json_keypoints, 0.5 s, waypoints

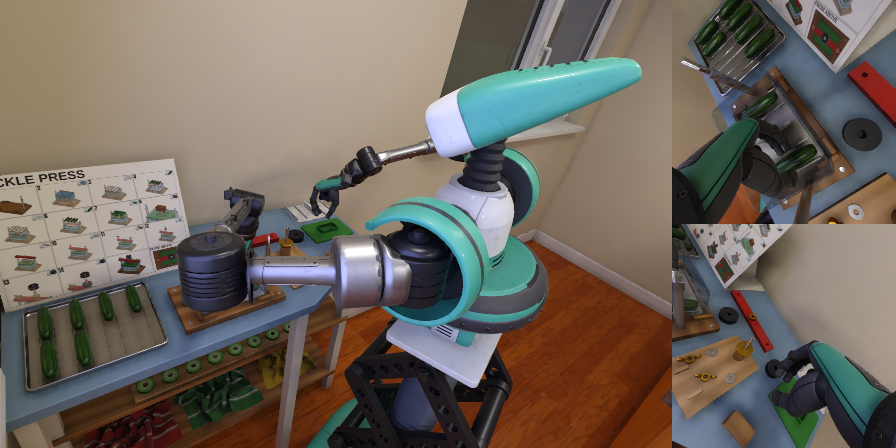R 448 -138 153, 0 0 -100, 98 18 0, 18, tips 15 30 125, 24 63 125, 6 63 126, -10 40 66, -21 39 60. L 473 141 67, -15 -49 -86, -28 -81 51, 30, tips 15 -24 124, 24 -69 125, 6 -69 126, -10 -41 64, -22 -40 58. Base. Camera -96 680 718, 44 -73 -52, -80 -59 15
{"right": {"points": [448.4, -137.6, 273.0, 429.8, -141.3, 153.0, 466.9, -134.3, 153.0], "thumb": [14.8, 30.4, 124.6], "index": [23.9, 63.2, 125.2], "middle": [6.0, 63.0, 125.5], "ring": [-9.9, 40.2, 65.9], "little": [-21.1, 38.7, 59.9]}, "left": {"points": [490.9, 200.2, 170.0, 465.7, 121.1, 79.8, 479.5, 161.8, 54.2], "thumb": [15.1, -23.8, 124.4], "index": [23.5, -68.9, 125.1], "middle": [6.0, -68.8, 125.7], "ring": [-9.8, -41.0, 63.6], "little": [-21.7, -39.8, 57.9]}, "base": [0.0, 0.0, 0.000]}

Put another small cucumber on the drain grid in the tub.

{"right": {"points": [448.5, -137.7, 272.9, 429.8, -141.4, 153.0, 467.1, -134.4, 152.9], "thumb": [14.8, 29.8, 124.6], "middle": [6.0, 63.6, 125.5], "ring": [-9.9, 40.3, 65.7], "little": [-20.8, 38.6, 60.0]}, "left": {"points": [485.7, 186.9, 184.1, 465.1, 125.6, 81.6, 475.1, 154.4, 67.9], "thumb": [15.1, -33.6, 124.4], "index": [23.5, -60.2, 125.1], "middle": [6.0, -60.6, 124.9], "ring": [-9.8, -40.5, 65.5], "little": [-20.7, -38.8, 59.8]}, "base": [0.1, 0.0, 0.000]}
